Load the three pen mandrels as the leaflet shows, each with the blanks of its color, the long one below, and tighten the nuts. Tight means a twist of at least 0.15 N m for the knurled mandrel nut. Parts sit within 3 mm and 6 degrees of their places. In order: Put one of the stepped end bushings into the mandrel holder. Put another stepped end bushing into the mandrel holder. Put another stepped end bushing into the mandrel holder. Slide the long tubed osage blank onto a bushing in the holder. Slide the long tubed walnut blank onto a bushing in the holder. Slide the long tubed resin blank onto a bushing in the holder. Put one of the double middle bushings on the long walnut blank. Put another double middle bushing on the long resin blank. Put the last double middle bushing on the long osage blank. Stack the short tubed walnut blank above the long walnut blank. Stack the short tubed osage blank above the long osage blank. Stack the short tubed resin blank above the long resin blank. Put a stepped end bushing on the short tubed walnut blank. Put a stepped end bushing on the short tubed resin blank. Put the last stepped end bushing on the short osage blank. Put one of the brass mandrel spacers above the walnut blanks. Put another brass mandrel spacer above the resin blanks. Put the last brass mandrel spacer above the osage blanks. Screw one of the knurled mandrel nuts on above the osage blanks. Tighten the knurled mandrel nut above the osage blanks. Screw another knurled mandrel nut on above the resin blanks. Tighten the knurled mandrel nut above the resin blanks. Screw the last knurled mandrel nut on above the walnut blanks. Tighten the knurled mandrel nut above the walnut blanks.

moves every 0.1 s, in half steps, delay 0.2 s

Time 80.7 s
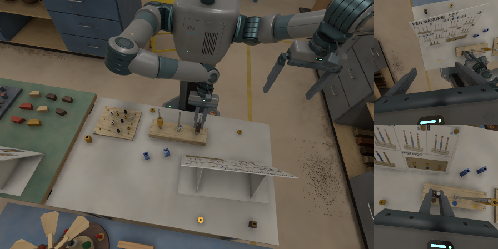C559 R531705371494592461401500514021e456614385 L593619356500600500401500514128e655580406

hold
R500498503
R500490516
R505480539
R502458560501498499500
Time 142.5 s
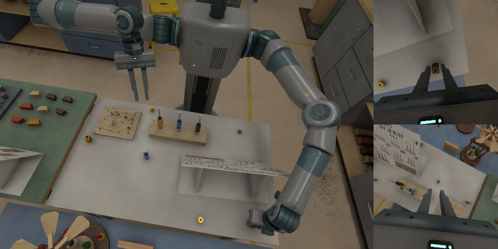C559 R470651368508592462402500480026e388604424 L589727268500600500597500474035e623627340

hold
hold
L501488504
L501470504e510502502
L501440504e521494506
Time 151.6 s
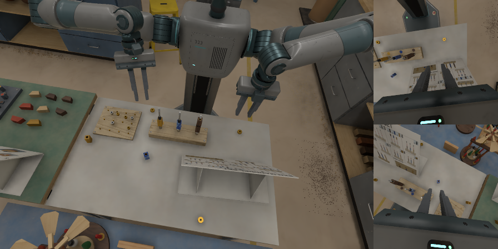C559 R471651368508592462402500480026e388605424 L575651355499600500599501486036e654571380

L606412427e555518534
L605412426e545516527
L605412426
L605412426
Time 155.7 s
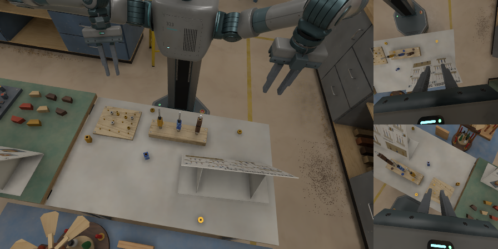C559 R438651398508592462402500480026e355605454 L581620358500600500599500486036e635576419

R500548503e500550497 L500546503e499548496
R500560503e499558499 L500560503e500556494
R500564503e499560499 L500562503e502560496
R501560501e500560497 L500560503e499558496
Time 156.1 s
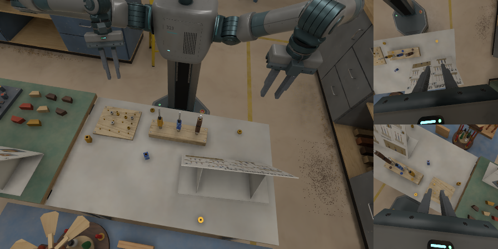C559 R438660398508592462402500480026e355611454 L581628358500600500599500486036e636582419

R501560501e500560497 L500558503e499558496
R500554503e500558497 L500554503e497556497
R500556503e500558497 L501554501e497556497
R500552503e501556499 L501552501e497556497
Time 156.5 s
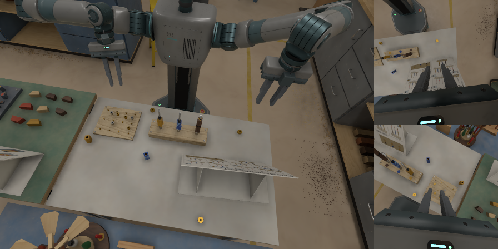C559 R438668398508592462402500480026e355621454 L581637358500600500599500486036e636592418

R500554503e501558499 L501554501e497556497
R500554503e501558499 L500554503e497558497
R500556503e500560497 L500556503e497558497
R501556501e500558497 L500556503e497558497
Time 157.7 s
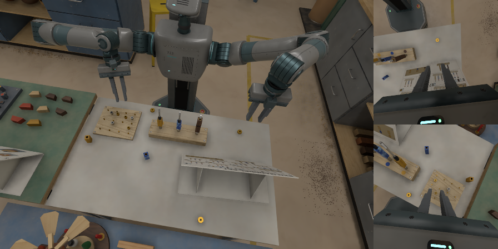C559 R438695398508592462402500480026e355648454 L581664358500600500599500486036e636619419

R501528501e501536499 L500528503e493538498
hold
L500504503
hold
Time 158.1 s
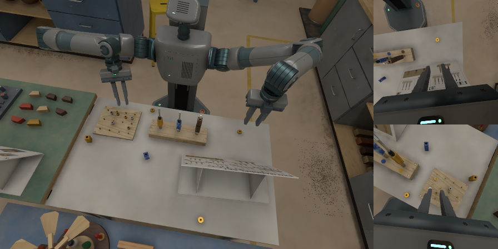C559 R438701398508592462402500480026e355654454 L581669357500600500599500486036e635626419

hold
hold
R478506485500500500510
R457514466500502500500
R427524439
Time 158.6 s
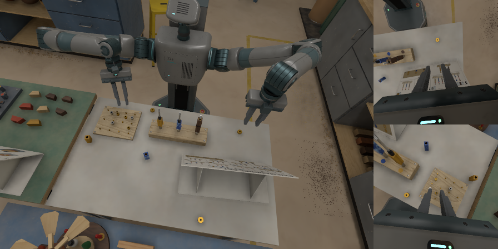C559 R437701398508592462402500480035e355655454 L581670358500600500599500486036e635626419

R407530422500504500500
R393534410
R390536406499504501500e480544523
R387536405499504501500
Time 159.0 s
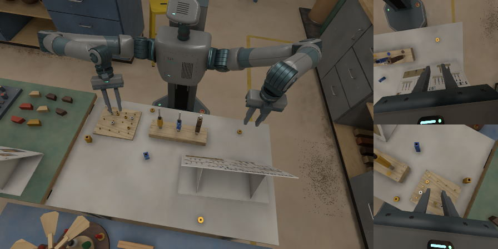C559 R425705386508592462402500481036e351663458 L581670358500600500599500486036e635626419

R387536405499506501500
R391536407
R396536413
R418538431497504500500
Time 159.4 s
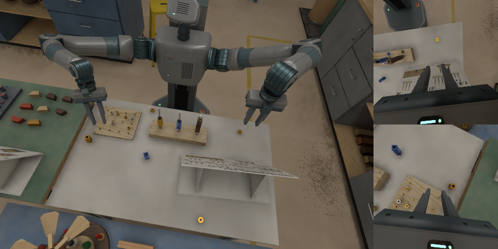C559 R407711371507592462401501483036e349669459 L581670358500600500599500486036e635626419

R441536451
R469528474
R487514488
hold
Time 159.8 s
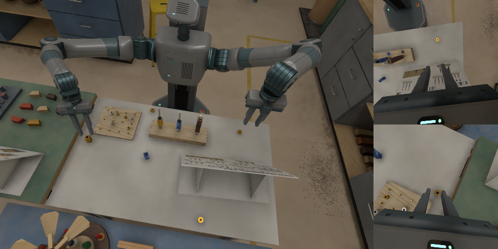C559 R396718361507592462401501485036e349672459 L581670358500600500599500486036e635626419

hold
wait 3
R501512501501498501500
R501526501
R501538501
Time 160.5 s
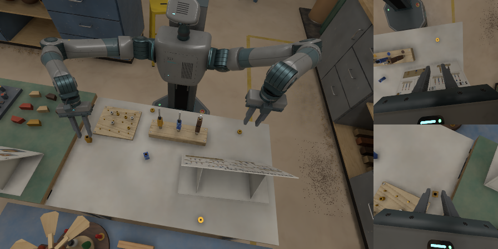C559 R396719361506592461401500485036e349673459 L581670358500600500599500486036e635626419

R501540501
R500534503
R500526503
hold
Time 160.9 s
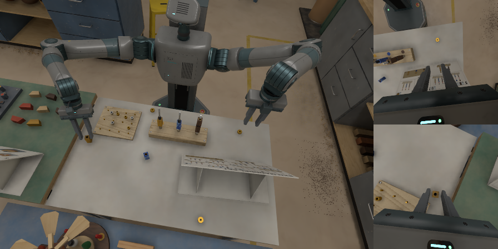C559 R396724361506592462401500484036e348675459 L581670358500600500599500486036e635626419

hold
hold
hold
R501498501499500501464
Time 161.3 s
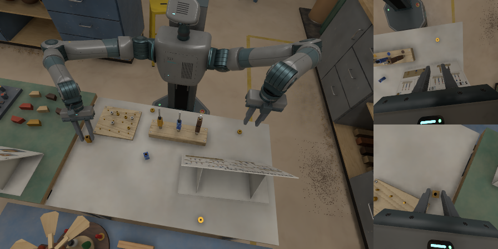C559 R396727361506592462401500484036e348676459 L581670358500600500599500486036e635626419

hold
hold
R501498501500500500500
R501496501
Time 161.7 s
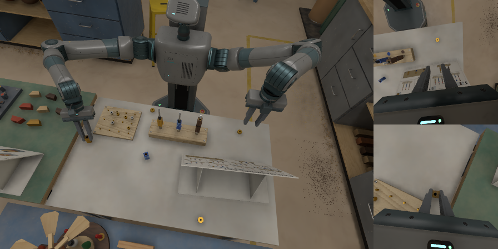C559 R396727361506592462401499484021e348676459 L581670358500600500599500486036e635626419

R501478501
R503456503e504476496
R514422506500504500500
R533398511500508500500
R565392520500510500500
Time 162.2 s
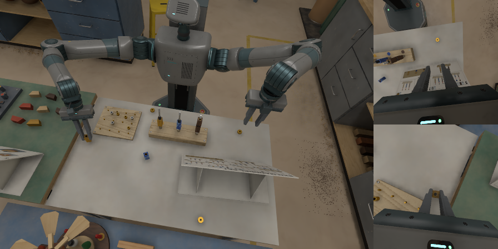C559 R396722361506592462401500484021e349673459 L581670358500600500599500486036e635626419

R595402528500512500500
R617420535500512500500
R628430539500512500500e540434443
R634436539500510500500
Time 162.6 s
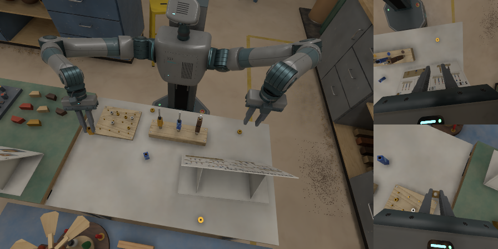C559 R411705365503592461400500491021e352665453 L581670358500600500599500486036e635626419

R634438539500510500500
R635438541501510499500
R633438542501510499500
R633438542501510499500e580414434
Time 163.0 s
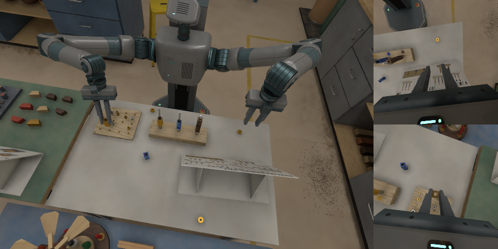C559 R429696371501592461400499497021e360654443 L581670358500600500599500486036e635626419

R633438542500510500500e589410437
R632440541500510500500e597408443
R633440542500510500500
R632440541501512499500
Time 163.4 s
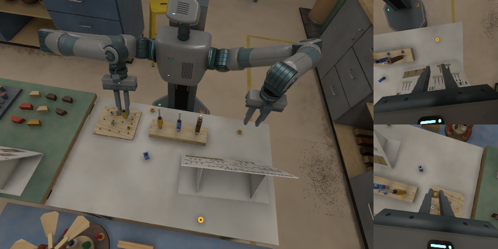C559 R453685378498592461400499503021e374640434 L581670358500600500599500486036e635625419

R632438541501512499500
R629440540500510500500
R623444536500508500500
R595458517499508499500e593446482
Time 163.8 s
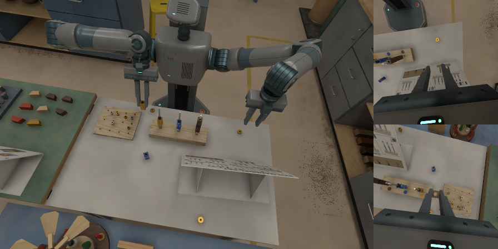C559 R474676384495592462400499510021e392626427 L581670358500600500599500486036e635626419

R565474498
R532488491
R512496492
hold
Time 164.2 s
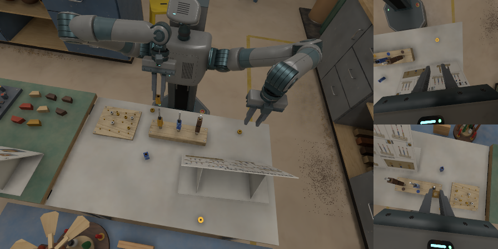C559 R485672384495592462401499513021e405618424 L582670358500600500599500486036e635626419

hold
hold
hold
hold
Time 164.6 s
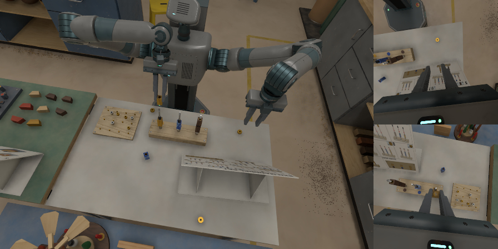C559 R485672384495592461401500512021e405618424 L581670358500600500599500486036e635626419

R496498501
R494498502
hold
hold
hold
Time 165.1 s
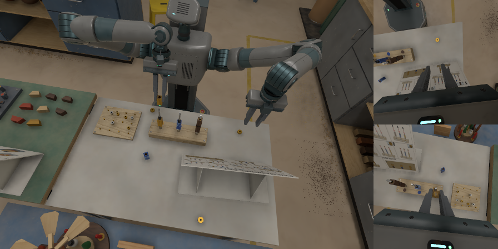C559 R485672384495592461401500512021e405618424 L581670358500600500599500486036e635626419

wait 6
R498500489
R496502477
R493504468
R495506470
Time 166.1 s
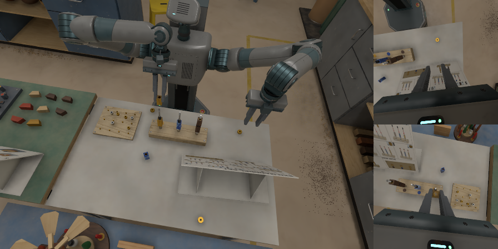C559 R484672382495592462401500512021e405619423 L581670358500600500599500486036e635626419

R496506480
R498508491
R499508499
R499510501
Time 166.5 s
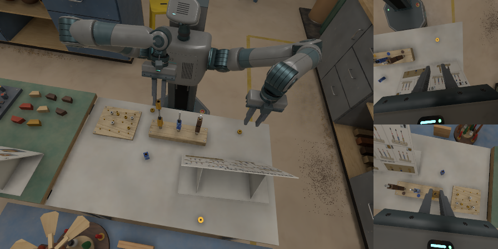C559 R484673378495592461401500512021e405621422 L581670357500600500599500486036e635626419

R497510503
R497516503
R497534503
R499554501
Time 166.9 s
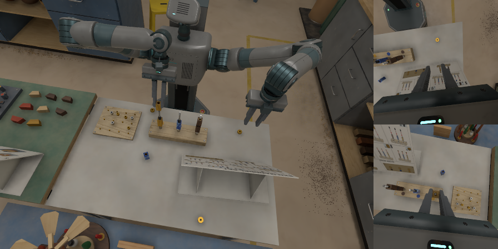C559 R484675378495592461401500512021e405622421 L581670358500600500599500486036e635626419

R499570501
R498574504
R498564504
R498546504
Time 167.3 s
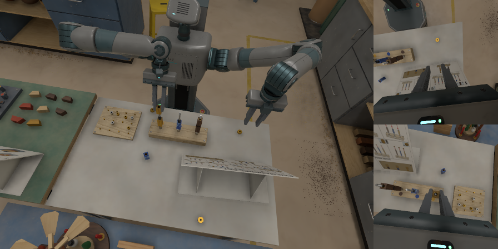C559 R484685378495592461401500512021e404625418 L581670357500600500599500486036e635626419

R497532503e499512490
R500524503
hold
hold
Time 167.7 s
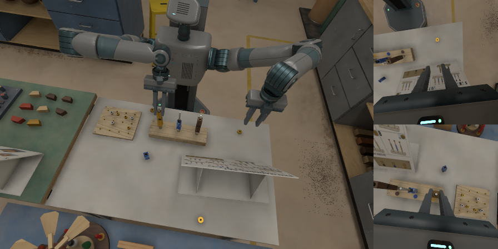C559 R484692378495592461401500513021e403628416 L581670358500600500599500486036e635626419

hold
R497502503
hold
hold
R499502501500500500515
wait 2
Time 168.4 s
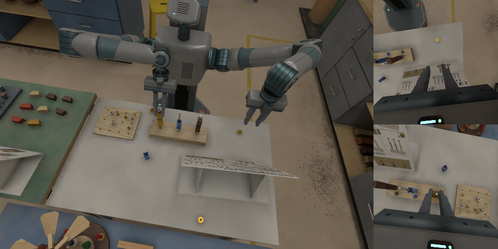C559 R484693378495592461401500512037e403628416 L581670358500600500599500486036e635626419

hold
R500492516
R502480538
R503466548500498500500
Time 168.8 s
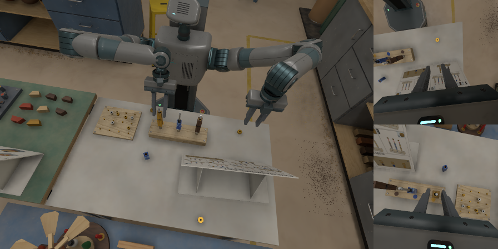C559 R484692379495592461401500512036e403628416 L581670357500600500599500486036e635626419

R502452541500494500500
R494450502500486500500
R485462447500478500500
R475484399500474500500
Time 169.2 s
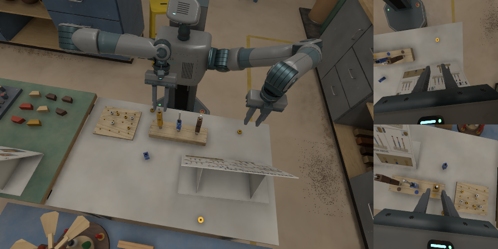C559 R484687384496592461400500510036e403625419 L581670358500600500599500486036e635626419

R465510373500472500500e469562471
R461530369500474500500
R458546371500476500500
R456556376499478499500
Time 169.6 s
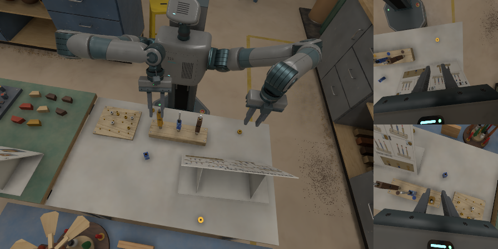C559 R480687364502592462400500493036e398633416 L581670357500600500599500486036e635626419

R456566378497480500500
R456574384497478500500
R457582391497476500500
R462592421497472500500e476576482
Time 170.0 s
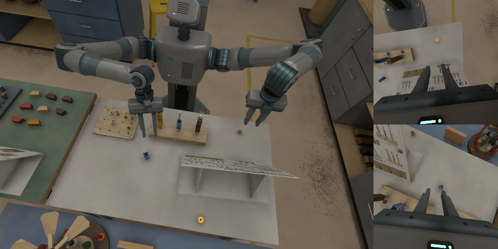C559 R474696347506593463401500483036e395645410 L581670357500600500599500486036e636626419

R472598469497470500500
R485592508497474500500
R495578528497480500500
R500554527
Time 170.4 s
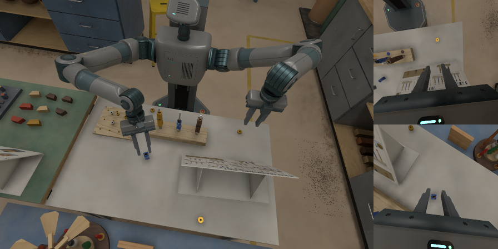C559 R469713339513592464406500467036e390656409 L581670357500600500599500486036e636626419

R500532516
hold
hold
hold
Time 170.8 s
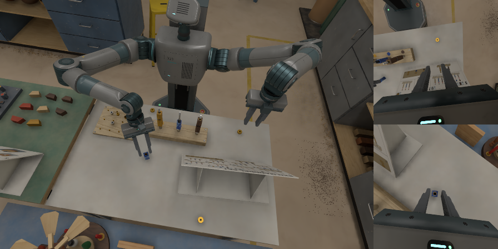C559 R469718341514592463407500464036e387660409 L581670358500600500599500486036e636626419

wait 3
R500512503500498500500
R501528501
R501540501
R501540501
R500534503
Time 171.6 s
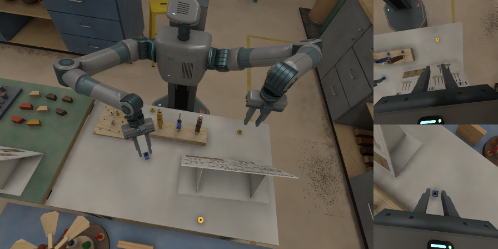C559 R469721341514592464407500463036e387662409 L581670358500600500599500486036e636626419

R500526503
hold
R500508503
hold
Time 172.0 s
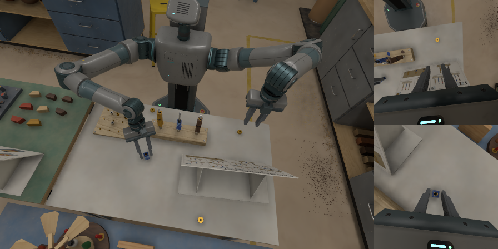C559 R470726341514592464407500463036e386665408 L581670358500600500599500486036e636626419

hold
hold
R499498501500500500464
hold
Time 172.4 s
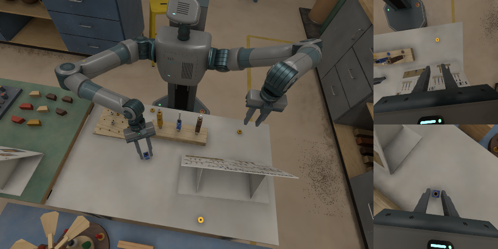C559 R470727341514592464407500463036e386665408 L581670358500600500599500486036e636626419

hold
hold
R500494503
R500478503
R500456503500504500500
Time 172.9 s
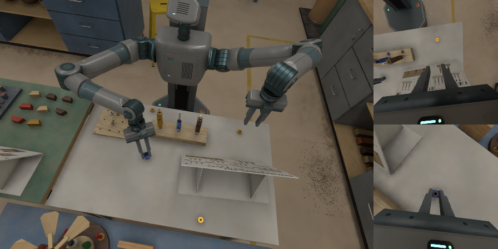C559 R470727341514592464407500463021e386665408 L581670358500600500599500486036e636626419

R504424510500510500500e512454505
R509396519500516500500e518436508
R522380540500520500500e528420510
R535378557500524500500e533416511
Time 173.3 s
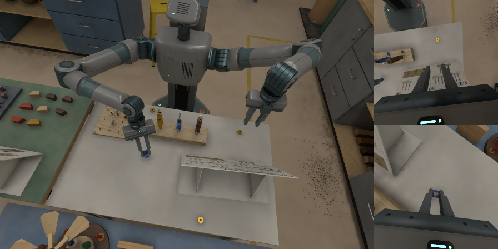C559 R470715342512592463405500468021e388660409 L581670357500600500599500486036e636626419

R545386575500524500500e542412511
R553392584500524500500
R556396590500524500500
R558400590500524500500
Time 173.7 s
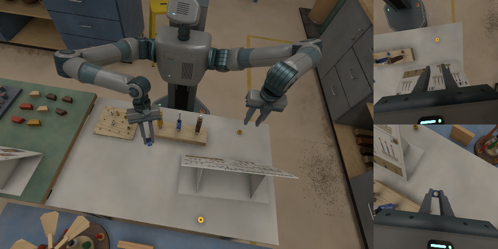C559 R478697353508592461402500481021e393646411 L581670358500600500599500486036e635626419

R560402591501522501500
R567406590503522500500
R575412591503524500500
R584422589500526500500
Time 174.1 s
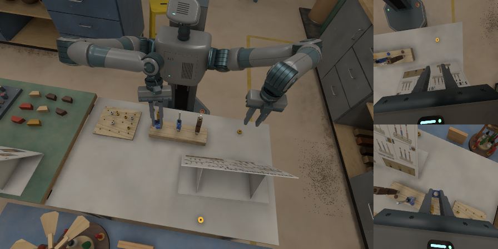C559 R486684366503592461400500492021e403632414 L581670358500600500599500486036e635626419

R594440582500526500500e607418518
R598456571500526500500
R582476545500520500500
R557490516500514500500
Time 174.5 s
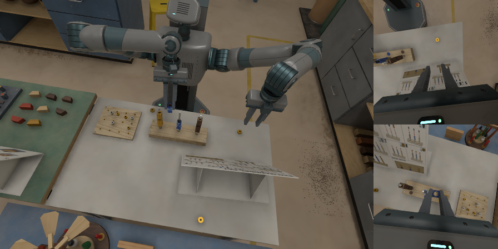C559 R500673379497592461400499506021e419618417 L581670358500600500599500486036e635626419

R528496499
hold
R503498500
R500498503499500499500
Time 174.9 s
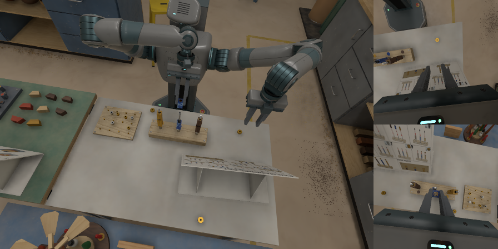C559 R508672380495592462401499512021e427615417 L581670357500600500599500486036e635626419

hold
hold
hold
hold
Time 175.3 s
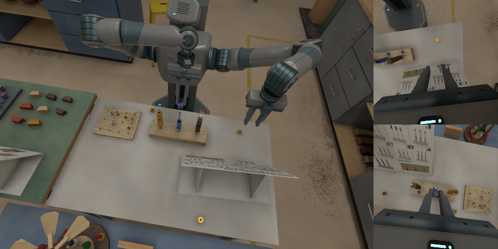C559 R508672380495592461401500512021e427615417 L581670358500600500599500486036e635626419

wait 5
R496500490
R497500479
R495504470
R496506471
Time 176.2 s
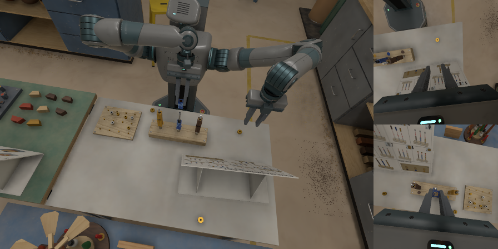C559 R508672379495592461401500512021e427615416 L581670358500600500599500486036e635626419

R496506480
R498508491
R497508500
R497508503
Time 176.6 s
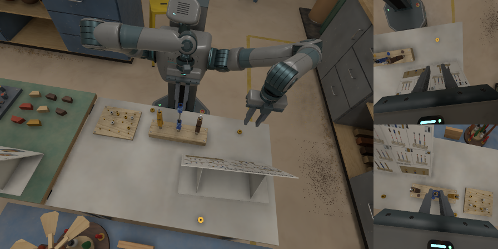C559 R508673375495592461401500512021e427617415 L581670357500600500599500486036e635626419

R497510503
R497516503
R499534501
R500554503
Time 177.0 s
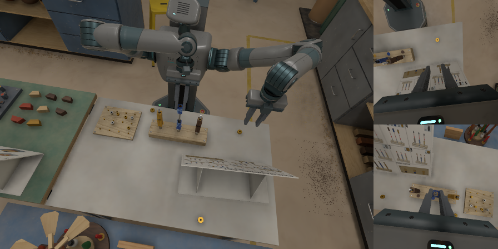C559 R507676375495592461401500512021e427618414 L581670358500600500599500486036e635626419

R500570503
R498574504
R497564503
R498546504
